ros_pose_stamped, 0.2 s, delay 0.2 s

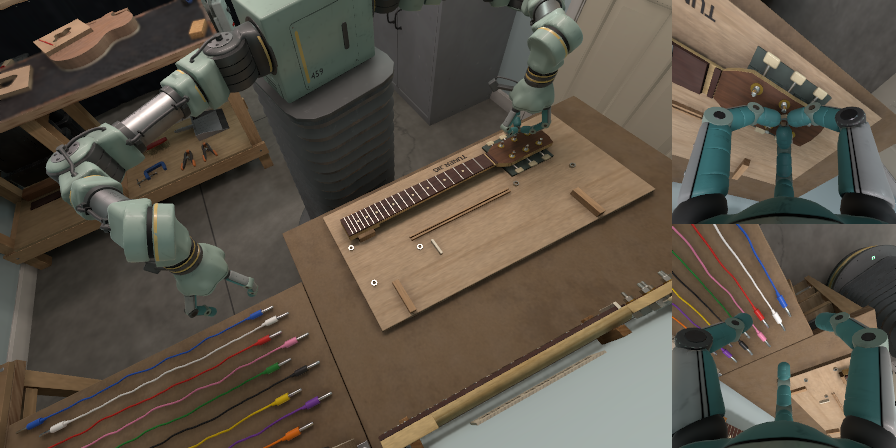R 420 -483 165, 0 0 -100, -36 93 0, 80, tips 0 -48 147, 42 24 147, -42 24 147. L 446 332 79, 1 0 -100, -81 59 0, 10, tips 0 13 132, 11 -7 132, -11 -6 132. Base. Camera 779 -344 739, -51 17 -84, 55 82 -16
right_pose: {position: {x: 0.4203, y: -0.4831, z: 0.1646}, orientation: {x: -0.183, y: 0.983, z: 0.000, w: 0.002}}
right_gripper: {position: 0.0800}
right_thumb: {thumb_x: 0.0000, thumb_y: -0.0478, thumb_z: 0.1465}
right_index: {index_x: 0.0416, index_y: 0.0239, index_z: 0.1467}
right_middle: {middle_x: -0.0418, middle_y: 0.0240, middle_z: 0.1468}
left_pose: {position: {x: 0.4458, y: 0.3317, z: 0.0789}, orientation: {x: -0.454, y: 0.891, z: 0.000, w: 0.003}}
left_gripper: {position: 0.0099}
left_thumb: {thumb_x: 0.0000, thumb_y: 0.0130, thumb_z: 0.1319}
left_index: {index_x: 0.0112, index_y: -0.0066, index_z: 0.1320}
left_middle: {middle_x: -0.0112, middle_y: -0.0063, middle_z: 0.1318}
base: {forward: 0.0000, left: 0.0000, turn_left: 0.000}

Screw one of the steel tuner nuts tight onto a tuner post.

right_pose: {position: {x: 0.4202, y: -0.4831, z: 0.1646}, orientation: {x: -0.183, y: 0.983, z: 0.000, w: 0.002}}
right_gripper: {position: 0.0798}
right_thumb: {thumb_x: 0.0000, thumb_y: -0.0480, thumb_z: 0.1465}
right_index: {index_x: 0.0420, index_y: 0.0240, index_z: 0.1467}
right_middle: {middle_x: -0.0417, middle_y: 0.0237, middle_z: 0.1468}
left_pose: {position: {x: 0.4456, y: 0.3322, z: 0.0687}, orientation: {x: -0.454, y: 0.891, z: -0.001, w: 0.003}}
left_gripper: {position: 0.0059}
left_thumb: {thumb_x: 0.0000, thumb_y: 0.0125, thumb_z: 0.1315}
left_index: {index_x: 0.0094, index_y: -0.0055, index_z: 0.1310}
left_middle: {middle_x: -0.0090, middle_y: -0.0052, middle_z: 0.1308}
base: {forward: 0.0000, left: 0.0001, turn_left: 0.000}
